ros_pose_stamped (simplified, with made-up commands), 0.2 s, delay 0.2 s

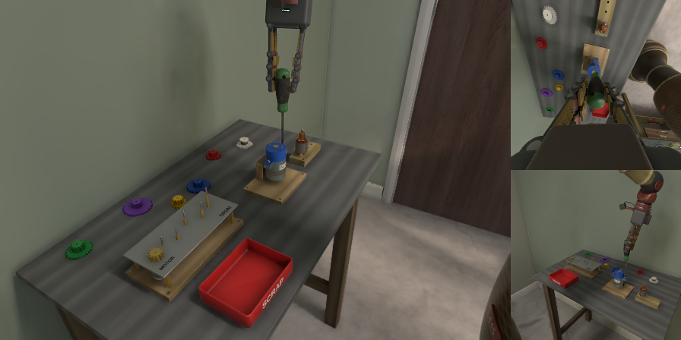R 618 -364 261, 1 24 -97, -100 2 -1, 33. Camera 440 419 550, 26 -80 -55, -96 -29 -3
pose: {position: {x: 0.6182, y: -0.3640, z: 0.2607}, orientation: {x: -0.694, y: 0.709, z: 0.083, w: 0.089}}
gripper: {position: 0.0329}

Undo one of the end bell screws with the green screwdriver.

pose: {position: {x: 0.6179, y: -0.3599, z: 0.2592}, orientation: {x: -0.730, y: 0.684, z: 0.006, w: 0.008}}
gripper: {position: 0.0000}
